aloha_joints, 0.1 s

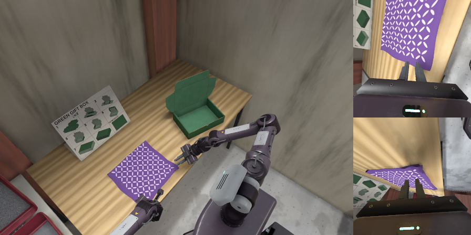R joints 84 82 -120 114 -14 7 -138, 463 -233 841, 45 59 -67, -88 39 -26, 16. L joints 88 36 -120 121 -39 -53 71, 464 64 842, 64 -16 -75, -77 -13 -63, 16. Torso joints 707. Base. Camera 53 302 2073, 39 -50 -77, -78 -63 1
[1.544, 0.623, -2.089, 2.112, -0.689, -0.924, 1.248, 0.15, 1.460, 1.430, -2.094, 1.988, -0.237, 0.126, -2.403, 0.14, 0.707, 0.000, 0.000, 0.000]

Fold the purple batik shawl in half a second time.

[1.541, 0.616, -2.085, 2.103, -0.692, -0.922, 1.249, 0.15, 1.458, 1.419, -2.091, 1.984, -0.237, 0.122, -2.383, 0.14, 0.707, 0.000, 0.000, 0.000]
